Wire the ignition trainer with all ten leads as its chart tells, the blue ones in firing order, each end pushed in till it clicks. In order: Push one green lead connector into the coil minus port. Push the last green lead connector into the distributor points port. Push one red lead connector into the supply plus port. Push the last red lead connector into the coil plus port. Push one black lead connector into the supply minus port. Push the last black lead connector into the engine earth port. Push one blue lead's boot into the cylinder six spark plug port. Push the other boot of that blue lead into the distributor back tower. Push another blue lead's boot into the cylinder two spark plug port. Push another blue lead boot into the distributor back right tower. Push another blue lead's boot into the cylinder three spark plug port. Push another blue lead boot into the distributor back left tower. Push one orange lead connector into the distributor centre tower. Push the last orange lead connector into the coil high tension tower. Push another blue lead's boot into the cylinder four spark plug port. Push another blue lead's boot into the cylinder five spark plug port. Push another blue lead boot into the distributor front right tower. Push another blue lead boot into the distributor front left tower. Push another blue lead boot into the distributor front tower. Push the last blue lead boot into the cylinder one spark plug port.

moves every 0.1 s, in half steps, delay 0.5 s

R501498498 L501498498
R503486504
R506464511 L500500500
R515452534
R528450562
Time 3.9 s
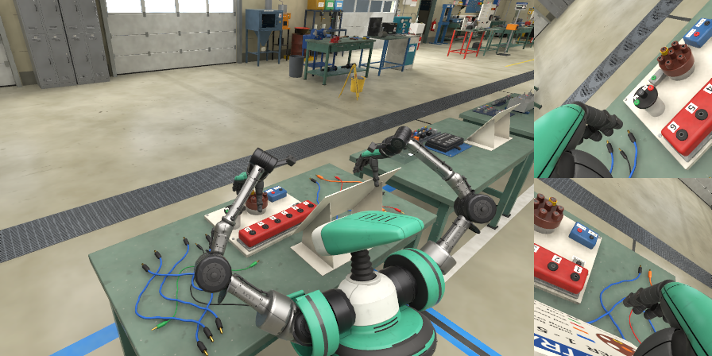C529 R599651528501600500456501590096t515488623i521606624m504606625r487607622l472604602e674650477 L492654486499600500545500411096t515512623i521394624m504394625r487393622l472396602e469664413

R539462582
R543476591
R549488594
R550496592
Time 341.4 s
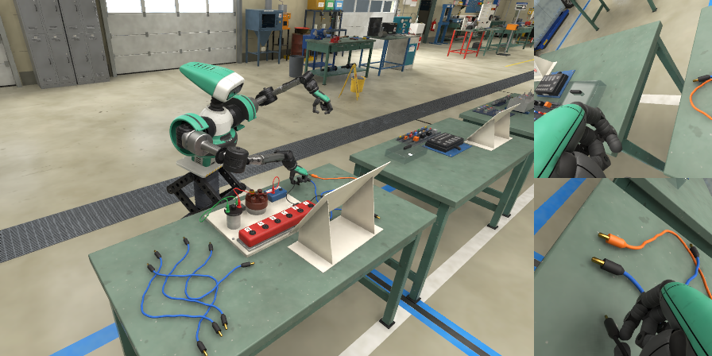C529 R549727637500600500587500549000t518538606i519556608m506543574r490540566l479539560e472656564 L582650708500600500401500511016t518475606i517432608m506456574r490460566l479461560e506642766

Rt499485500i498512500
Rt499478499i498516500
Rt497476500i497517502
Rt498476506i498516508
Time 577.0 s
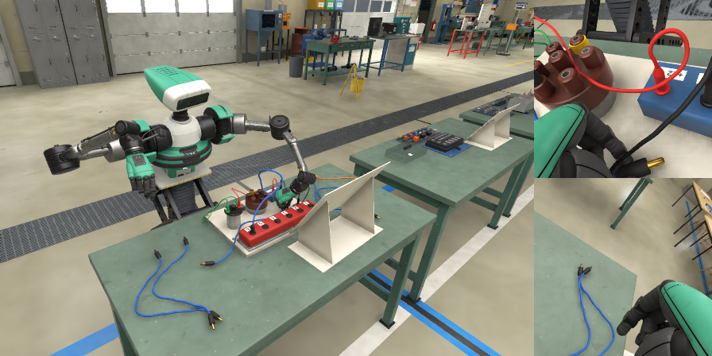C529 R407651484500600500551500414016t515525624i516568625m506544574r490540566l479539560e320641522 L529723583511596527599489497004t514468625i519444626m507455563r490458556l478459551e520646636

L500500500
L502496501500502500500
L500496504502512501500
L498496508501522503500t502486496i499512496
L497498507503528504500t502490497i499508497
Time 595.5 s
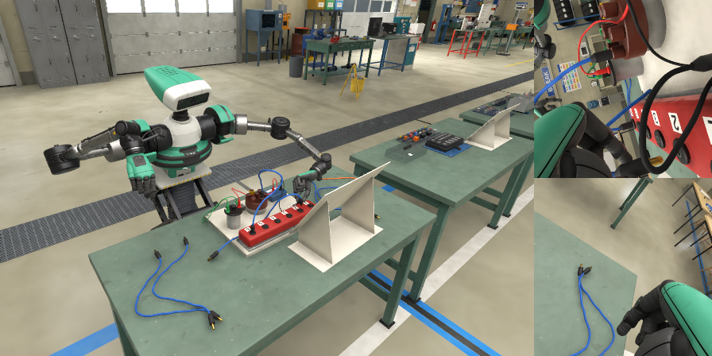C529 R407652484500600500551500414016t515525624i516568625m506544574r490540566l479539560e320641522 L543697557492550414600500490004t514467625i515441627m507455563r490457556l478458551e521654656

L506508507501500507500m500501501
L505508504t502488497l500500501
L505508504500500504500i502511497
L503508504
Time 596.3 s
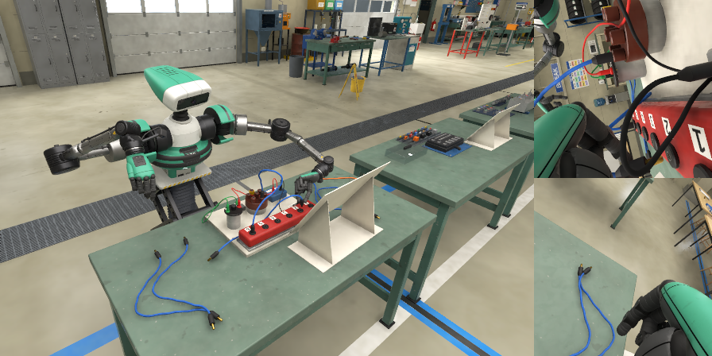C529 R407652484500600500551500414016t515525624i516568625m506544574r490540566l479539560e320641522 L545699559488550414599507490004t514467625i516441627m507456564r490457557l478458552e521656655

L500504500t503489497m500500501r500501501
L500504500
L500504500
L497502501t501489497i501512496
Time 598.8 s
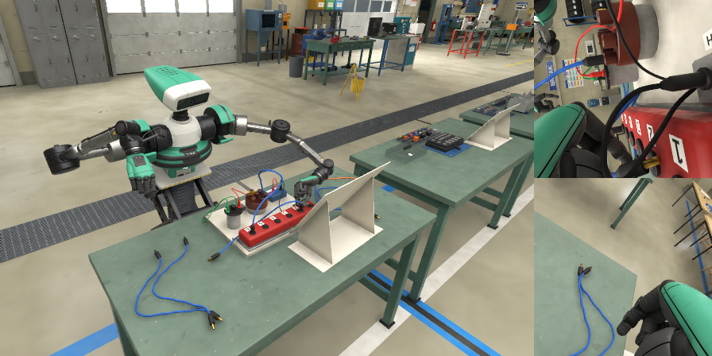C529 R407652484500600500551500414016t515525624i516568625m506544574r490540566l479539560e320641522 L545704559488556418599508491004t513467625i516441627m507456565r490458558l478458552e521656653

Lr500500501
Lt502490497
hold
hold
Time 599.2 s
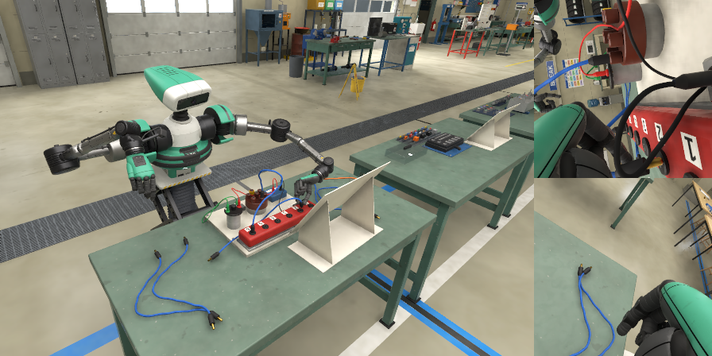C529 R407652484500600500551500414016t515525624i516568625m506544574r490540566l479539560e320641522 L545701559488556418599507491004t513467625i516441627m507456565r490458558l478458552e522655653

hold
hold
hold
hold
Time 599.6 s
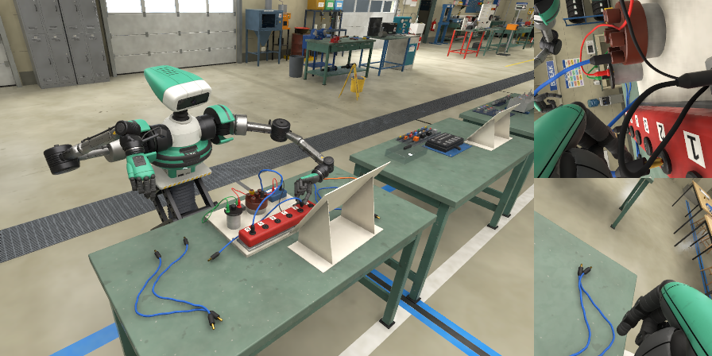C529 R407652484500600500551500414016t515525624i516568625m506544574r490540566l479539560e320641522 L545701559488556418599508491004t513467625i516441627m507456566r490458558l479459553e521655653

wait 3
Lt503489498
hold
hold
L498496495497500505500
L497496488492500512500
L494496484491502515500
L493496486491500514500
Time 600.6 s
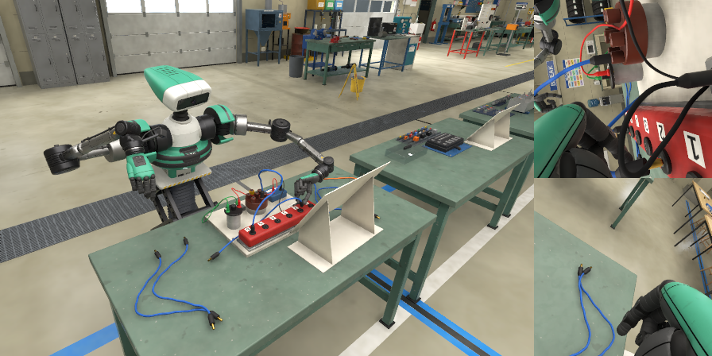C529 R407652484500600500551500414016t515525624i516568625m506544574r490540566l479539560e320641522 L545701559488556418599508491004t513467625i516442627m507456566r490458559l479459553e521655653

L495498491496500509500
L499500497
hold
hold
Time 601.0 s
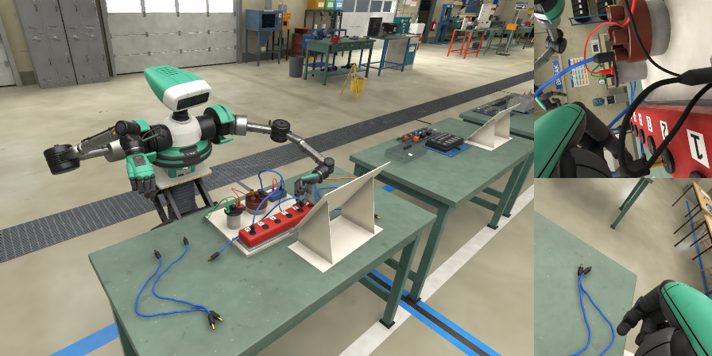C529 R407651484500600500551500414016t515525624i516568625m506544574r490540566l479539560e320641522 L544700558486553417599511491004t513467626i516441627m507456566r490458559l479459553e521656652

hold
hold
hold
hold
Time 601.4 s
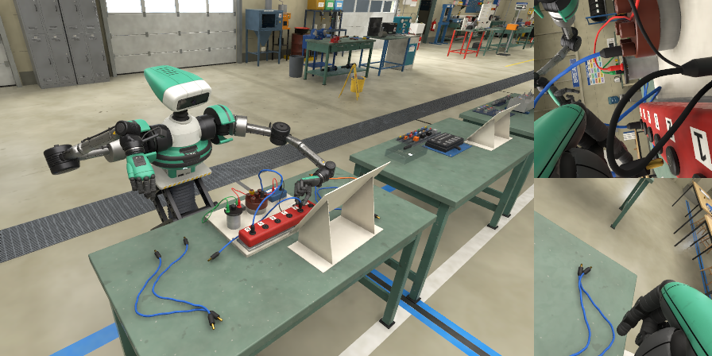C529 R407652484500600500551500414016t515525624i516568625m506544574r490540566l479539560e320641522 L543700556482549415598518490004t513467626i516441627m507456566r490458559l479459553e521658649

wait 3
L500500500499500497500
L497506501499500493500
L497508501499500493500
L497508501500500496500t504489497i501510497
L500506500
L500506500
L500506500
hold
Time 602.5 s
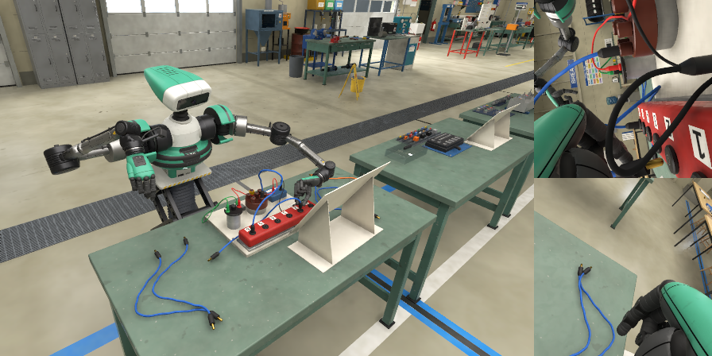C529 R407652484500600500551500414016t515525624i516568625m506544574r490540566l479539560e320641522 L543701556484549415598514489004t513467626i516441627m507456566r490458559l479459553e521658650

hold
Lt503488496i502512496
Lt503486496i502513496m500500499r499500499
Lt503485495i502514495m500500498r499499498l500499499
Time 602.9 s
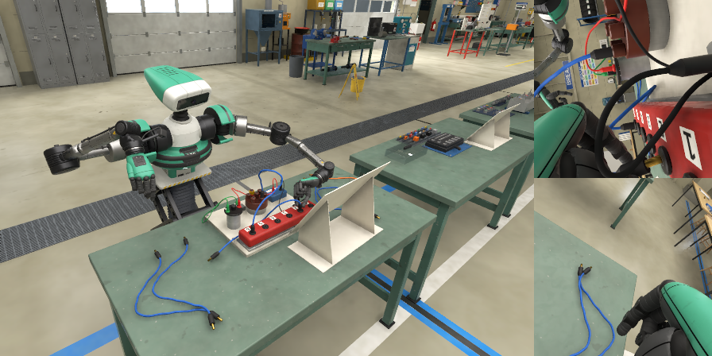C529 R407652484500600500551500414016t515525624i516568625m506544574r490540566l479539560e320641522 L543702556484550415599513489004t514467625i516441627m507456566r490458559l479459553e521658650

Lt503489497i501510497
L499498502t503490497i501509497m500500501r501500500
L500498504t503490498r500501502l501501501
L504496506m500500502l501501502
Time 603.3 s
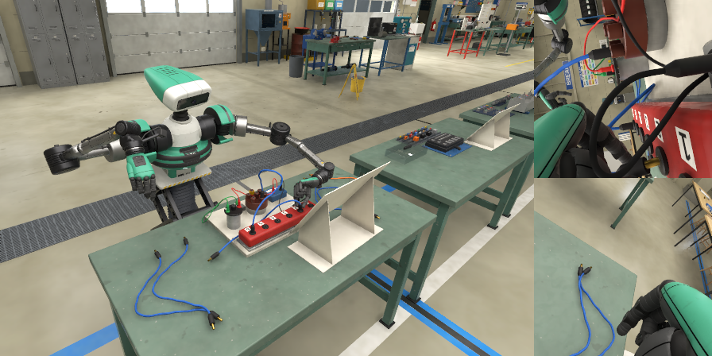C529 R407652484500600500551500414016t515525624i516568625m506544574r490540566l479539560e320641522 L543703556484550415599513489004t514467625i516442627m507456566r490458559l479459553e521659649

L503496508m500500502
L503498508
L503500508
L503502508
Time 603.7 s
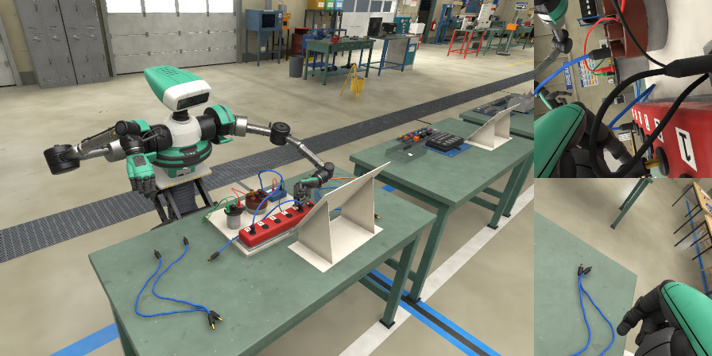C529 R407652484500600500551500414016t515525624i516568625m506544574r490540566l479539560e320641522 L543703556484550415599513489004t514468625i516442627m507456565r490458557l478458552e521658650

L503502508r500500501
L505502509t503489497i502511497
L505504509i502513496m500500499r500500499
L503504508503500499500t503488497i502514496m500500498l500499499
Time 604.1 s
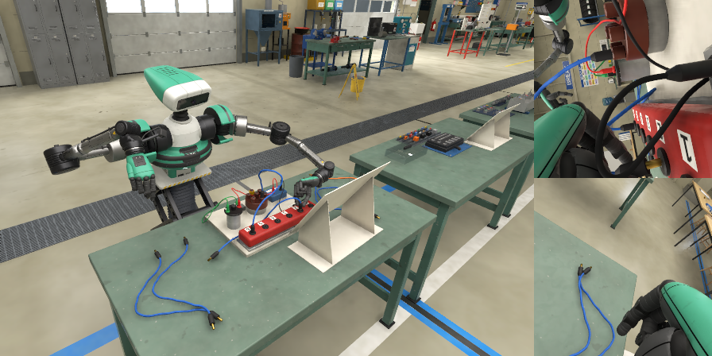C529 R407652484500600500551500414016t515525624i516568625m506544574r490540566l479539560e320641522 L544702557484550415599513489004t514467625i516441627m507456567r490458559l479459554e521658651

L503504504505500498500t502487496i502515495m500500497r500499497l500499498
L502506501510500498500t503486496i503516495
L500508500512500499500m500500498r500499498l500500498
hold
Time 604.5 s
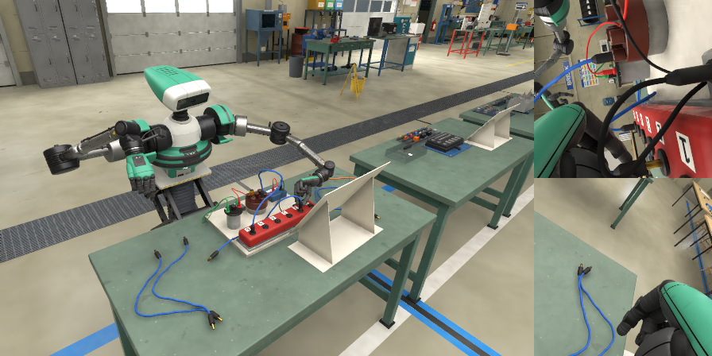C529 R407652484500600500551500414016t515525624i516568625m506544574r490540566l479539560e320641522 L544702558484549414599513489004t513466625i516440627m507456567r490458560l479460554e521658651

L502506501504500500500
hold
hold
hold
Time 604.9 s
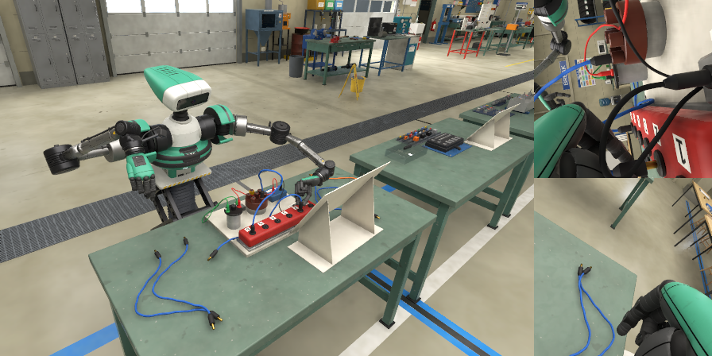C529 R407651484500600500551500414016t515525624i516568625m506544574r490540566l479539560e320641522 L545703559485553417599513490003t513466625i516440627m507455564r490457557l478459552e521658651

L504504502501500503500
L503504504502500505500
L505502503503500508500
L505500504503498508500
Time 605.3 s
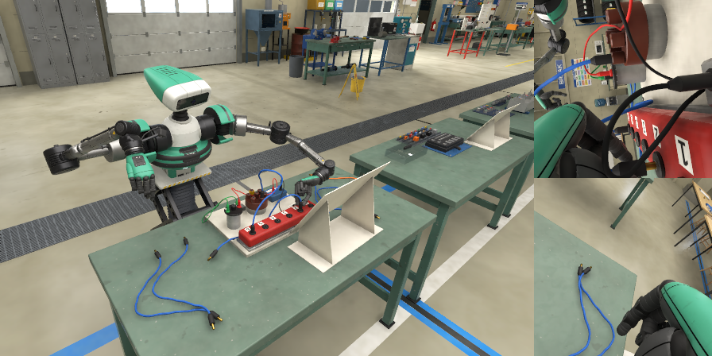C529 R407652484500600500551500414016t515525624i516568625m506544574r490540566l479539560e320641522 L545703559485555418599513490003t512465625i516440627m507455563r490457557l478459551e521657650

L503502504500494504500
L501504503499492502500
L501506503500498500500
L502508501500506500500
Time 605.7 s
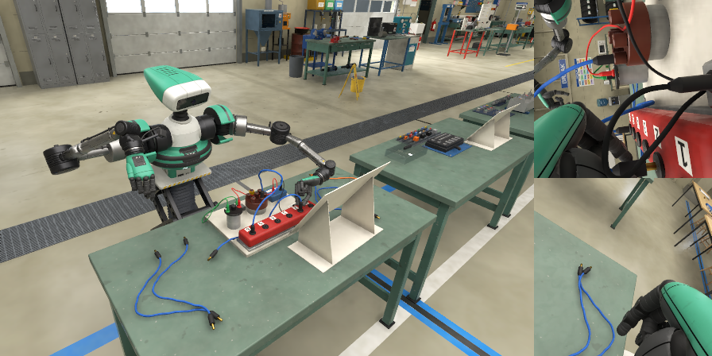C529 R407652484500600500551500414016t515525624i516568625m506544574r490540566l479539560e320641522 L545703559483555419598516490003t513465625i516440627m507455563r490457557l478459551e521658649

L504510500502512501500
L504510500503512499500
L503508499501502498500
L500506500500494500500
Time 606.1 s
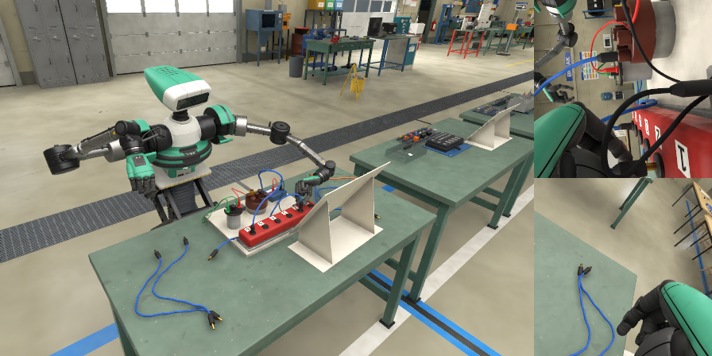C529 R407651484500600500551500414016t515525624i516568625m506544574r490540566l479539560e320641522 L545703560484555418598519493003t513465625i516440627m507455563r490457556l478459551e521658651

L500506504500492500500
L501506503
L502506501
hold
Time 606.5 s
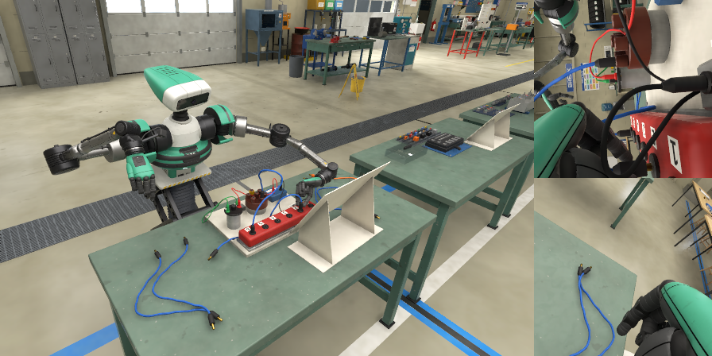C529 R407652483500600500551500414016t515525624i516568625m506544574r490540566l479539560e320641522 L545704559479555419598518487003t513465625i516440627m507455563r490457556l478459551e521659646

hold
hold
Lt505478492i504525490m500500501l501500501
Lt506466485i506536482r500500501
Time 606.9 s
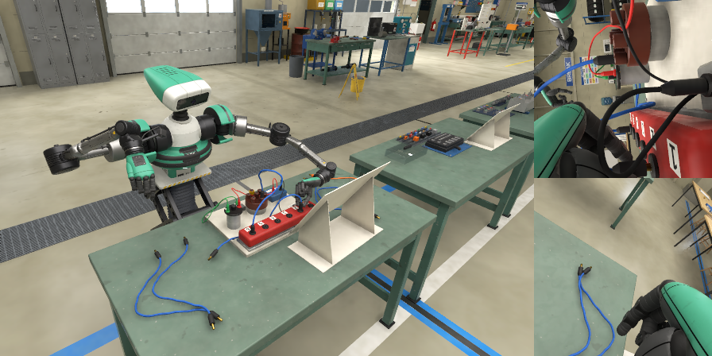C529 R407651484500600500551500414016t515525624i516568625m506544574r490540566l479539560e320641522 L545704560482555418598518491003t512465625i516440627m507455563r490457556l478459551e521659648

L502506501502496501500t508461480i509541477
L499508502502490501500i509541476m500500499r500500499e505492518
L499508502502486501500t508462480i509542476l500499499
L501508503501484498500
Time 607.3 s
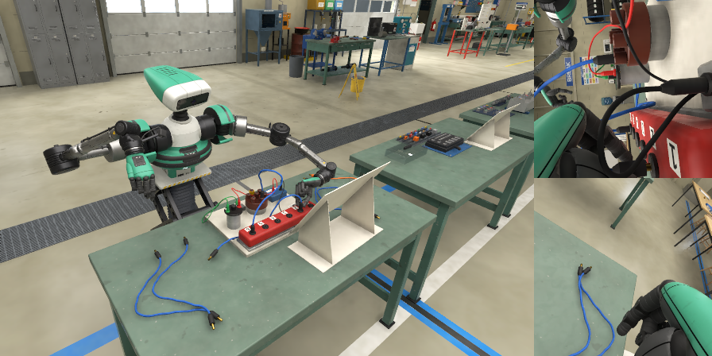C529 R407651484500600500551500414016t515525624i516568625m506544574r490540566l479539560e320641522 L545704560482555418598518491002t512465625i515440627m507455564r490457557l478459551e521659648

L501510503501484498500
L499512502500482500500
L500512500502482501500
L502514501502484501500
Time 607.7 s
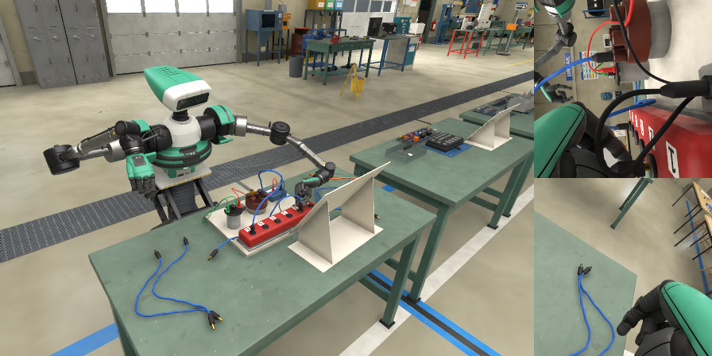C529 R407652484500600500551500414016t515525624i516568625m506544574r490540566l479539560e320641521 L545705560486555418598519496000t511463624i515440627m507455563r490457557l478459552e521658652

L502516501503484499500
L499516502503482499500
L501518503503482499500
L502518501502482501500
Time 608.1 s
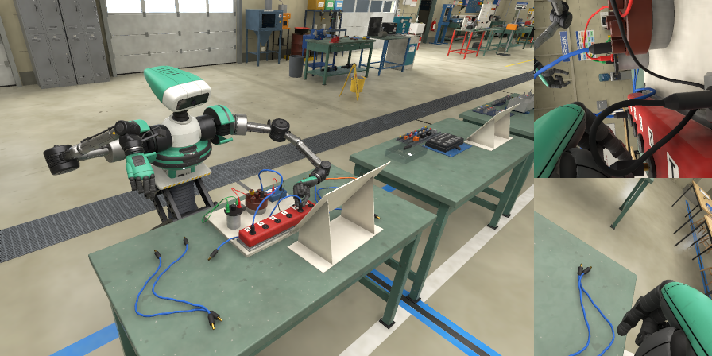C529 R407651484500600500551500414016t515525624i516568625m506544574r490540566l479539560e320641521 L545705560496555416598519508000t510462624i515439627m507455563r490457556l478458551e521657659

L502520501502486501500
L504522500
L504524500
L504526500
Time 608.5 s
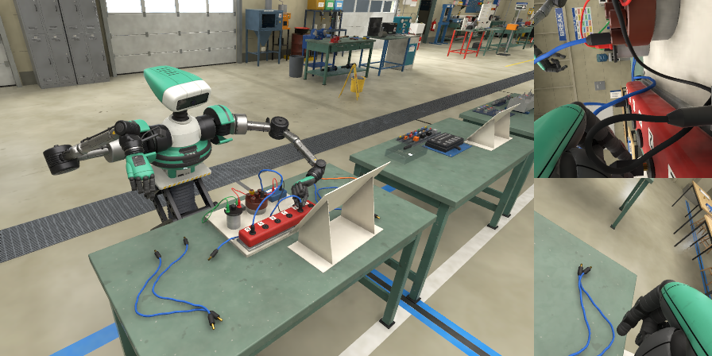C529 R407651484500600500551500414016t515525624i516568625m506544574r490540566l479539560e320641521 L544706560506555417596519520000t509462623i515439627m507455563r490457556l478458551e520656665

hold
hold
hold
hold
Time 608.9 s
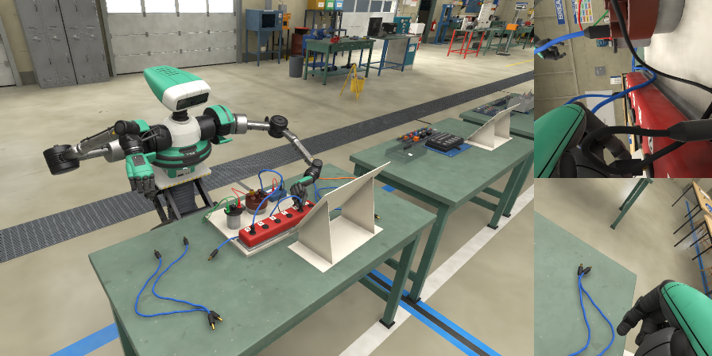C529 R407651484500600500551500414016t515525624i516568625m506544574r490540566l479539560e320641521 L544706560511554417595520525000t509461623i515438627m507455563r490457556l478458551e519656668

L503524499504494497500
L502526501505488498500
L502526501504486500500
L501528498504486500500
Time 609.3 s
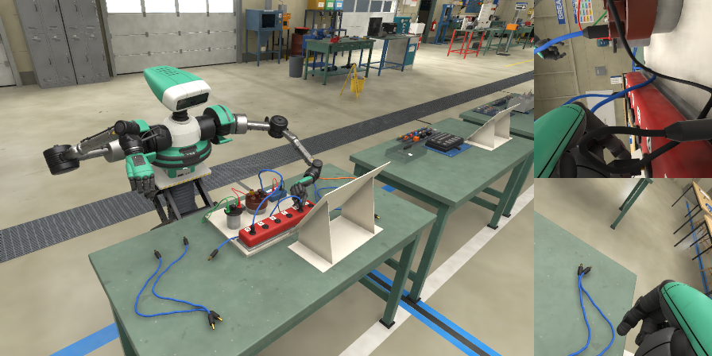C529 R407651484500600500551500414016t515525624i516568625m506544574r490540566l479539560e320641521 L544706560511554417595520525000t508460623i515438627m507455563r490457556l478458551e519656668

L501530498504486500500
L501530498505486498500
hold
L504528500504496500500
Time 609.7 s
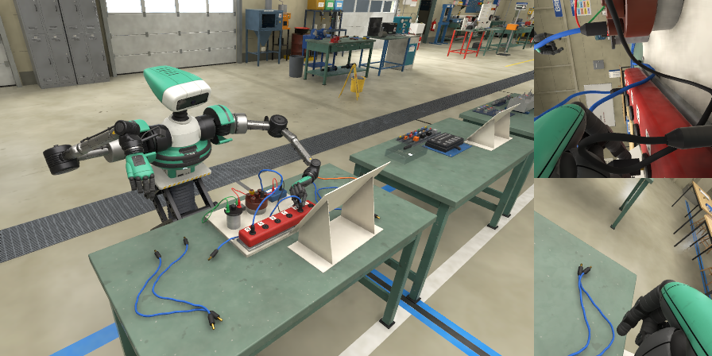C529 R407651484500600500551500414016t515525624i516568625m506544574r490540566l479539560e320641521 L544707560516554418593519531000t507460623i515438627m507455563r490457556l478458551e519656670

hold
hold
hold
hold
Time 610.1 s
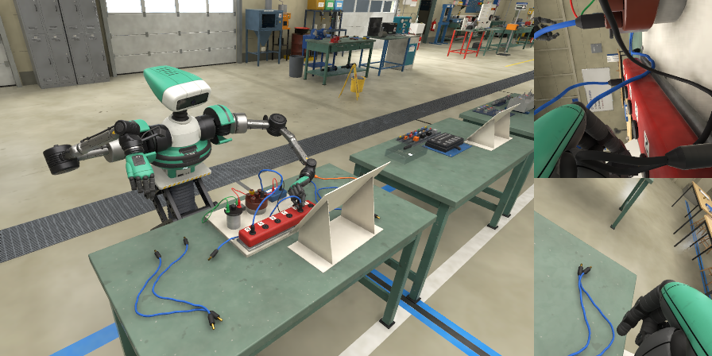C529 R407651484500600500551500414016t515525624i516568625m506544574r490540566l479539560e320641522 L544707560523555420590519539000t505460622i515438627m507455563r490457556l478458551e518656673

L504528500505506498500
L506530501505510498500
L507530499504512500500
L507532499504512500500
L506534501504514500500
L506534501505512498500
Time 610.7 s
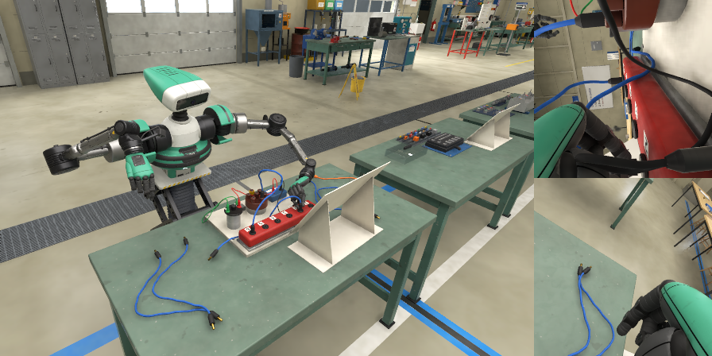C529 R407651484500600500551500414016t515525624i516568625m506544574r490540566l479539560e320641521 L544707560523555419590519539000t505459622i515438627m507455563r490457556l478458551e518656673

L504534500505508498500
hold
hold
hold
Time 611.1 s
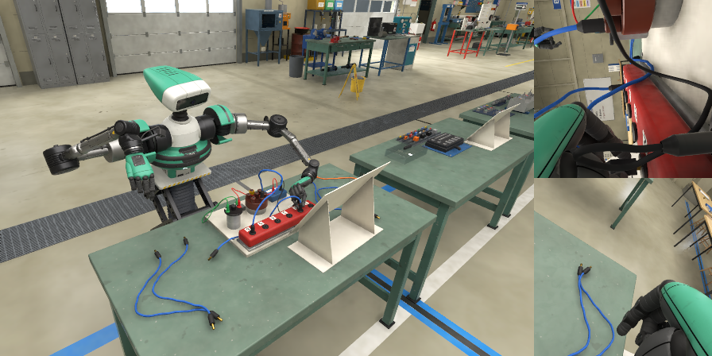C529 R407651484500600500551500414016t515525624i516568625m506544574r490540566l479539560e320641521 L545708560516554417593519530000t504459622i515437627m507455563r490457556l478458551e519657669

L504532500
L504532500507494499500
L502534501507490499500t515469484
L502534501505488498500
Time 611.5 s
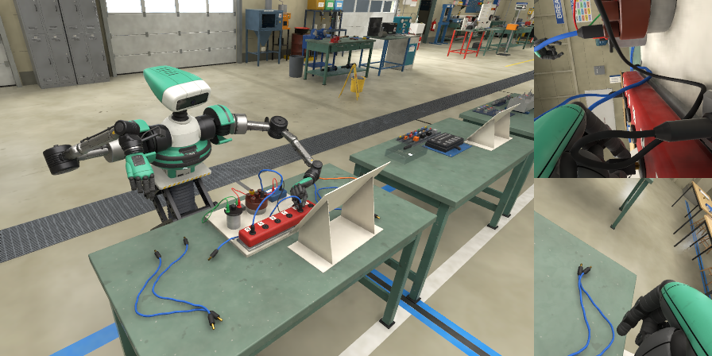C529 R407651484500600500551500414016t515525624i516568625m506544574r490540566l479539560e320641521 L545708560512554417595519526000t504458621i515437627m507455563r490457556l478458551e519657667

L503536499504486500500
L501536498504486500500
L503536499507486499500
L503534499
L504534500505496498500
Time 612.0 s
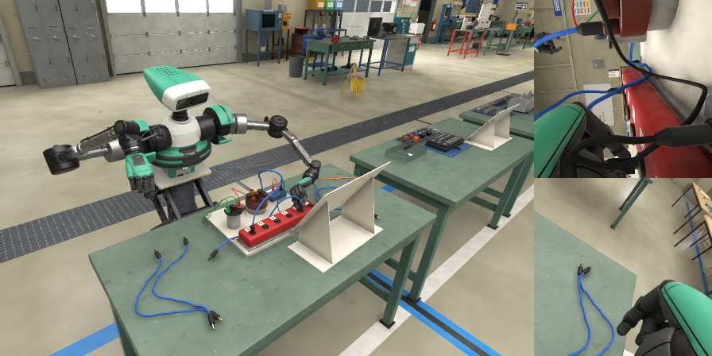C529 R407651484500600500551500414016t515525624i516568625m506544574r490540566l479539560e320641522 L545708560516554418593519531000t503457621i515436628m507455563r490457556l478458551e519657670

hold
hold
hold
L507534499
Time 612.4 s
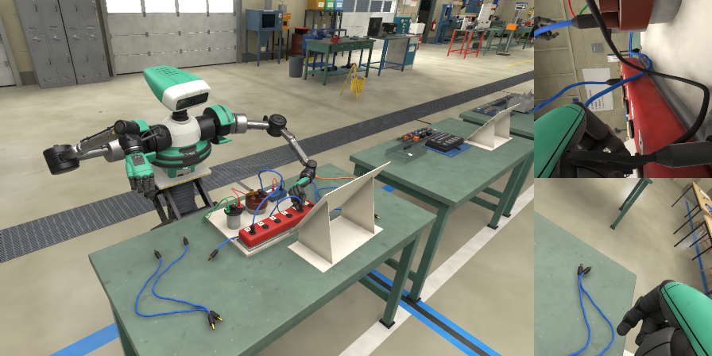C529 R407651484500600500551500414016t515525624i516568625m506544574r490540566l479539560e320641521 L544709560523555420590519539000t501457620i515436628m507455563r490457556l478458551e518656673

L507534499505504498500
L509536500505510498500
L509538500507512499500
L509538500507514499500
L509538500505514498500
L507538499505512498500
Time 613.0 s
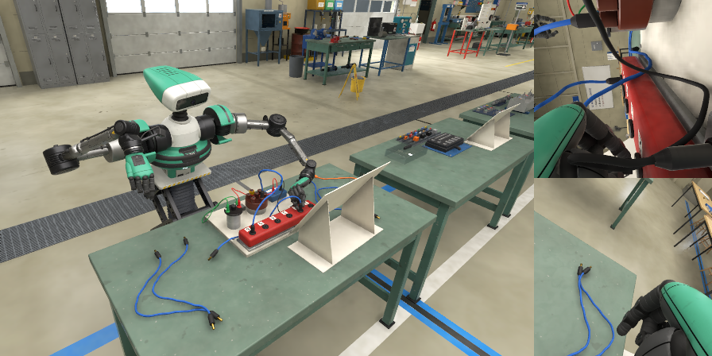C529 R407651484500600500551500414016t515525624i516568625m506544574r490540566l479539560e320641521 L545709560523554419590519539000t501456620i515436628m507455563r490457556l478458551e518657672

hold
hold
hold
L504520500
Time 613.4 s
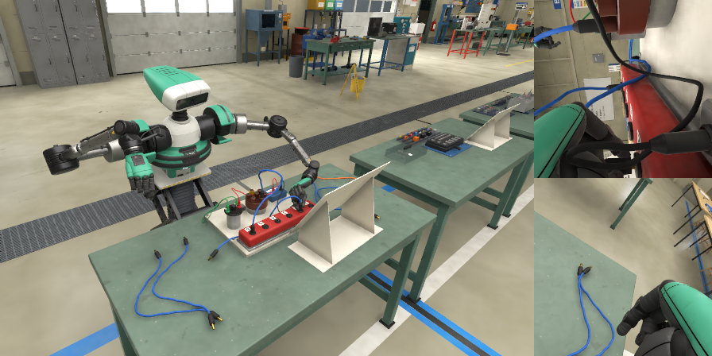C529 R407651484500600500551500414016t515525624i516568625m506544574r490540566l479539560e320641521 L545709560515554417594519529000t501456620i515436628m507455563r490457556l478458551e519658668

L504508500t518472487i509544478
L505508498t515481493i507537484m500500502r500501502l500501501
Lt512500500i503515494m499500504r500501504l501502505
Lt511514503i500499497m499500507r500503507l501503506
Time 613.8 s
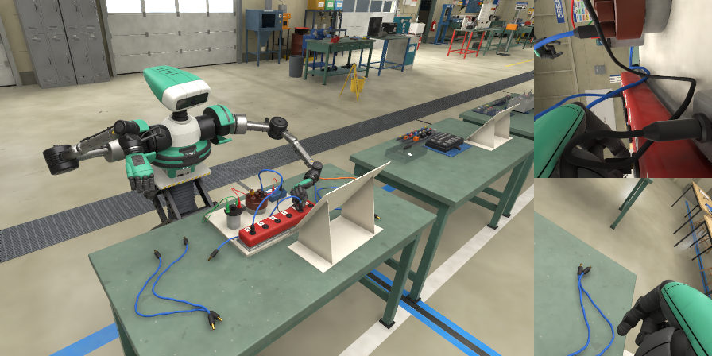C529 R406651484501600500551500414016t515525624i516568625m506544574r490540566l479539560e320641521 L545710560512554417595519526000t500456620i515436628m507455563r490457556l478458551e519658667

L506512501t512516503i500497498m500501505r500502507l501502507
Lt510515502i499496498m500500503r500501505l500501504
Lt506511501m500500502r500500502
Lt506509501m500500502r500500502l500500501
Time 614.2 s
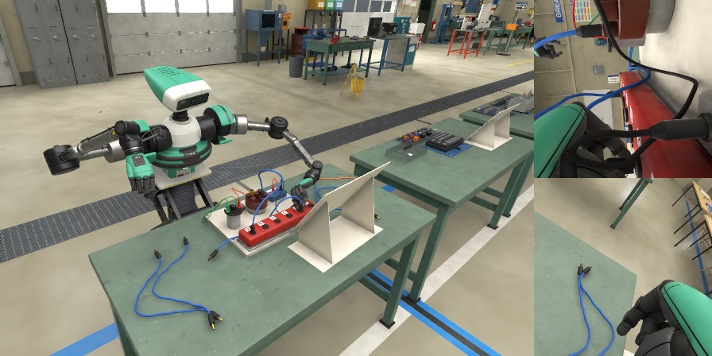C529 R407651484500600500551500414016t515525624i516568625m506544574r490540566l479539560e320641521 L545709560511556418595519526000t502457621i515436628m507456564r490458557l478459551e519657667

L500502500t507507502m500500502
L500498500i500502500m500500502
L501494498i500502501m500500502
L501490498
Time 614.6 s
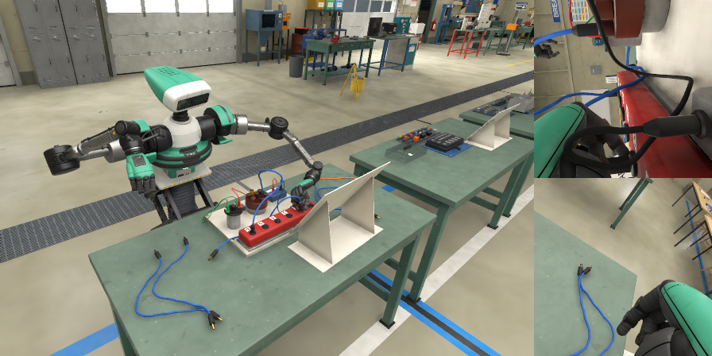C529 R407651484500600500551500414016t515525624i516568625m506544574r490540566l479539560e320641521 L546710560512556418595518526013t513472623i515431625m506456570r490460565l479461559e519657667

L499486497t504502500m500500502
L499484497t502500500
L499482497t497497500i500502500
L499484497t496496500
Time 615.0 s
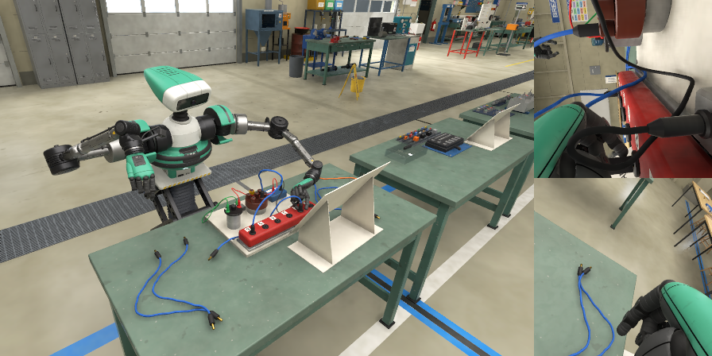C529 R407651484500600500551500414016t515525624i516568625m506544574r490540566l479539560e320641521 L546709560512556418595517526017t516476625i515432625m506456572r490460566l479461559e519657667

L499484497500502500500t496496500
L499484497t498497499
L499484497
hold
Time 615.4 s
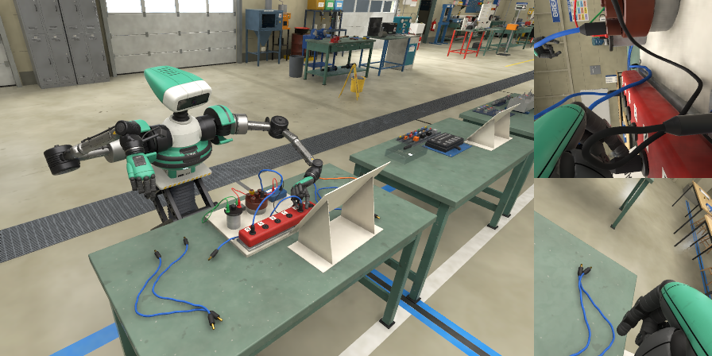C529 R407651484500600500551500414016t515525624i516568625m506544574r490540566l479539560e320641521 L545706560512556418595518526019t520478625i515433626m507456574r490460566l479461560e519656668

L498498499i500499500
hold
Lt499496500i500506500
Li500506500
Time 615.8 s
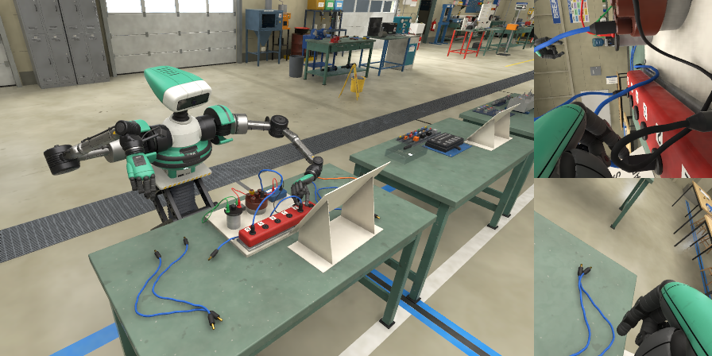C529 R407651484500600500551500414016t515525624i516568625m506544574r490540566l479539560e320641521 L545703559512556418595518526014t516473625i515434626m507456575r490460566l479461560e519655668

Lt500496500i501506499
Lt500496500i501507499
Li500501500
Lt500497500
Lt500496500
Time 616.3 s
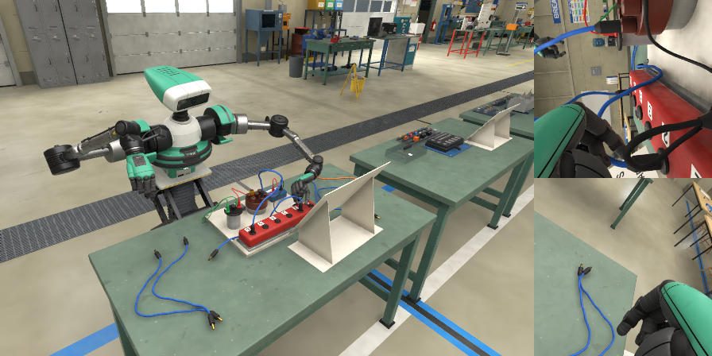C529 R407651484500600500551500414016t515525624i516568625m506544574r490540566l479539560e320641521 L545702559512556418595518526010t515471624i515436626m507456575r490460566l479461560e519655668

Lt500496500
Lt500496500
Lt500496500
Lt500499500i500503499
